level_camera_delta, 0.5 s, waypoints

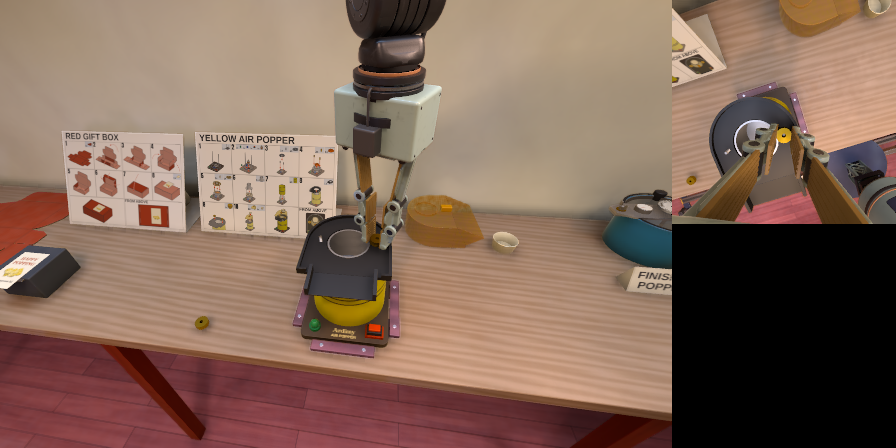R 63 345 413, 0 100 0, 83 0 -56, 23. Base. Camera 545, -2 62 78, 100 3 0

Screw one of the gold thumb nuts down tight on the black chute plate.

R500500501500543500477
